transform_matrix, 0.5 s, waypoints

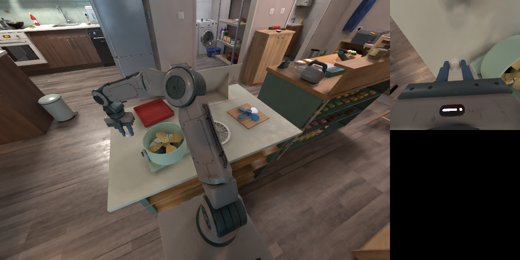R 545 267 106, 0 -1 -100, -30 -95 1, 29. Base. Head -22 46. Camera -2 119 599, 64 -26 -72, -38 -93 0
matrix: 0.954 -0.300 0.000 0.545 -0.300 -0.954 -0.008 0.267 0.002 0.008 -1.000 0.106; gripper: 0.029
base: 0.000 0.000 0.000
head: -0.388 0.805

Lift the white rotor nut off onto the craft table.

matrix: 0.878 -0.478 0.008 0.573 -0.478 -0.878 -0.003 0.310 0.008 -0.001 -1.000 0.024; gripper: 0.000
base: 0.000 0.000 0.001
